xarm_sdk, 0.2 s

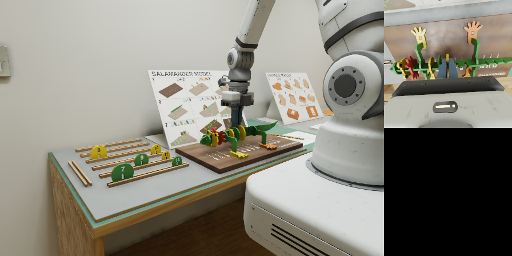R 464 -122 94, 1 0 -100, -2 -100 0, 4. Base. Camera -97 521 293, 76 -61 -24, -62 -78 2
arm.set_servo_cartesian([463.7, -121.6, 94.2, 179.8, -0.4, -1.1])
arm.set_gripper_position(31)
base.move(0.0, 0.0, 0.0)

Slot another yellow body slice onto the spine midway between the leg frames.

arm.set_servo_cartesian([463.5, -121.3, 91.7, 179.7, -0.4, -1.1])
arm.set_gripper_position(0)
base.move(0.2, 0.0, 0.0)
